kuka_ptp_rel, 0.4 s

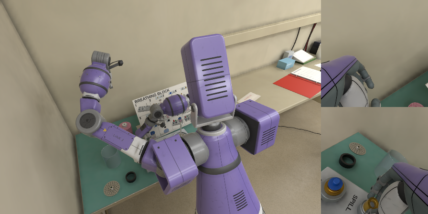R joints 101 8 -95 89 88 -48 -11, 409 176 93, -2 0 -100, 0 100 0, 16, tips 15 28 124, 24 60 125, 6 59 125, -10 43 56. L joints 131 45 -75 75 78 -89 29, 599 263 423, 0 0 -100, -100 0 0, 12, tips 17 -28 106, 17 -66 108, 6 -43 74, -10 -41 66. Torso joints 470. Base. Camera -296 345 910, 73 -30 -61, -43 -90 -7

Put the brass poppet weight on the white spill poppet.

R: GRIP(18.4)
R: SET_thumb({thumb_x -1.1, thumb_y -12.2, thumb_z 3.0})
R: SET_index({index_x 1.5, index_y 9.2, index_z 2.7})
R: SET_middle({middle_x 0.1, middle_y 5.0, middle_z 1.3})
